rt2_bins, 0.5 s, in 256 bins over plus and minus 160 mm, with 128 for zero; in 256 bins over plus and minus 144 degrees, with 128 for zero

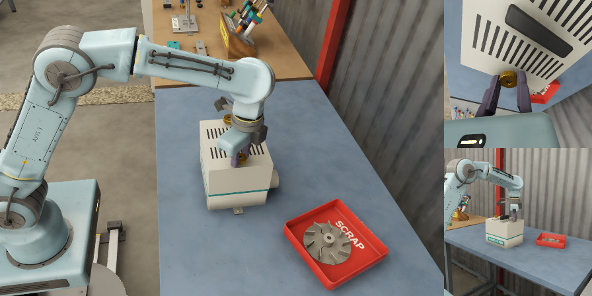R 591 -22 164, 0 0 -100, 75 66 0, 28. Base. Camera 437 -581 715, 13 72 -68, 99 -15 3

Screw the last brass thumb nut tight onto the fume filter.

0 130 117 128 128 128 76 253 128 128 128
